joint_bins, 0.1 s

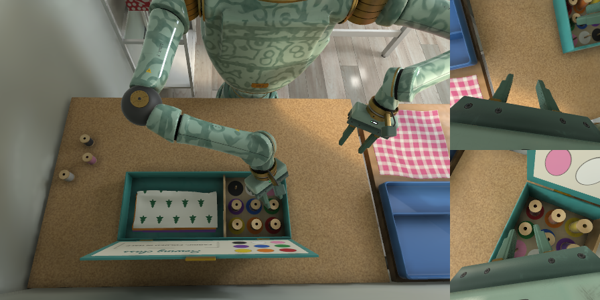R joints 91 20 -98 98 -144 68 33, 554 14 71, 43 31 -85, 59 -81 1, 36. L joints 102 73 -97 140 -132 83 21, 411 243 143, 34 -17 -93, -43 -90 1, 48. Torso joints 275. Base. Camera 706 -149 842, -37 3 -93, 1 100 3

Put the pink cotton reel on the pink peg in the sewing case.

133 134 129 138 129 133 129 93 128 128 128 128 128 128 128 112 128 128 128 128
